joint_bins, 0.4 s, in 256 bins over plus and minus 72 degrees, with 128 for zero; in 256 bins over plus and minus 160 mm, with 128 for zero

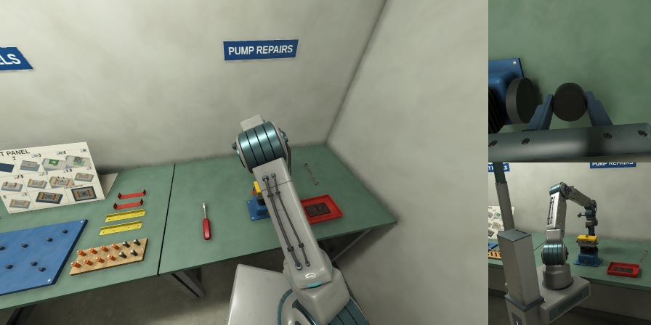R joints -42 45 -29 82 23 59 76, 605 233 129, 0 -1 -100, 93 37 0, 46. Torso joints 557. Base. Head 11 43. Camera 5 166 724, 72 14 -68, 19 -98 0

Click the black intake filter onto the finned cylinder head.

122 107 123 141 120 135 130 85 128 128 128 128 128 128
